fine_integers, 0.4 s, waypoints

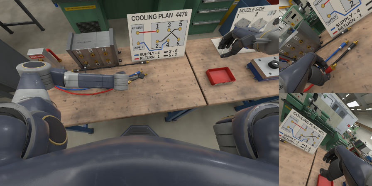R 440 -358 1183, 21 0 -98, 98 -1 21, 26, tips 15 27 124, 21 67 125, 4 68 126, -12 68 121, -28 70 109. L 431 97 915, -2 -1 -100, -96 -29 2, 12, tips 15 -33 124, 21 -61 126, 4 -59 125, -13 -55 122, -28 -55 109. Base. Head 0 66. Camera 93 -2 1520, 41 0 -91, 0 -100 0
44006,-35821,118326,21186,21049,2271,2580,1520,2654,12425,2087,6707,12535,415,6762,12559,-1208,6800,12139,-2776,6966,10941,43119,9670,91463,25064,-18656,-189,1155,1537,-3304,12405,2092,-6067,12552,418,-5850,12527,-1267,-5535,12244,-2780,-5510,10886,0,0,0,3,11503

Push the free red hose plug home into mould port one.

43985,-35710,118355,21181,21044,2264,2626,1522,2658,12491,2091,6708,12575,413,6758,12562,-1207,6811,12141,-2775,6896,10944,44111,19138,96459,24438,-18198,-999,0,1786,-5547,11535,2023,-4669,12059,382,-5215,12224,-1244,-5317,12172,-2774,-5506,10887,-2,-8,-1,6,11492
